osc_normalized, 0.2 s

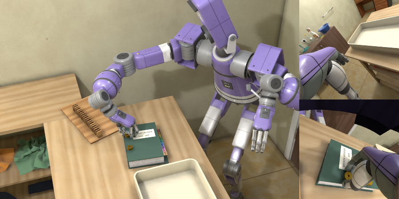R 540 -240 64, 0 1 -100, -39 92 1, 25, tips 15 28 125, 24 67 125, 6 67 125, -10 40 66. L 421 299 205, 0 0 -100, -97 -25 0, 96, tips 15 12 123, 21 -106 124, 4 -106 125, -13 -107 122. Base. Camera 1642 659 1378, -64 -45 -62, -55 83 -4

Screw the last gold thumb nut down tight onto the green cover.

[0.000, 0.000, 0.000, -0.008, 0.005, 0.015, 0.58, 0.001, -0.011, -0.006, 0.000, -0.019, 0.000, 0.000, -0.020, 0.000, 0.000, 0.000, 0.000, 0.000, 0.000, 0.000, 0.000, 0.000, 0.000, -1.00, 0.000, 0.000, 0.000, 0.000, 0.000, 0.000, 0.000, 0.000, 0.000, 0.000, 0.000, 0.000, 0.000, 0.000, 0.000]
